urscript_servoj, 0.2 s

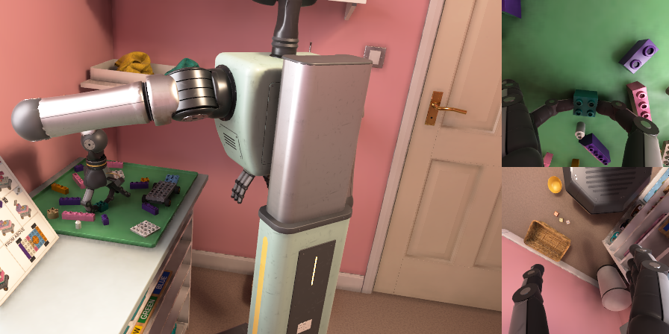R joints -14 2 -14 128 -3 -114 -73, 348 -157 8, 0 0 -100, 0 100 0, 126, tips 0 -75 145, 23 74 147, 0 74 147, -23 74 147. L joints 59 67 -78 107 -74 -15 66, 441 366 12, 3 -4 -100, -51 86 -5, 28, tips 0 23 130, 23 -99 132, 0 -22 131, -23 -99 132. Torso joints 671. Base. Camera -818 647 716, 76 -51 -39, -52 -85 9
servoj([-0.2404, 0.0340, -0.2374, 2.2384, -0.0568, -1.9969, -1.2805]) # right
rq_move(0) # right
set_thumb([0.000, -0.075, 0.145]) # right
set_index([0.023, 0.074, 0.147]) # right
set_middle([0.000, 0.074, 0.147]) # right
set_ring([-0.023, 0.074, 0.147]) # right
servoj([1.0380, 1.1765, -1.3648, 1.8599, -1.2916, -0.2560, 1.1548]) # left
rq_move(199) # left
set_thumb([0.000, 0.023, 0.130]) # left
set_index([0.023, -0.099, 0.132]) # left
set_middle([0.000, -0.022, 0.131]) # left
set_ring([-0.023, -0.099, 0.132]) # left
set_torso([0.671])
set_base([0.000, 0.000, 0.0000])

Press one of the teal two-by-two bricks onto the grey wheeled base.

servoj([1.0381, 1.1770, -1.3644, 1.8609, -1.2912, -0.2560, 1.1553]) # left
rq_move(230) # left
set_thumb([0.000, 0.017, 0.125]) # left
set_middle([0.000, -0.009, 0.123]) # left
set_base([0.000, 0.000, -0.0001])
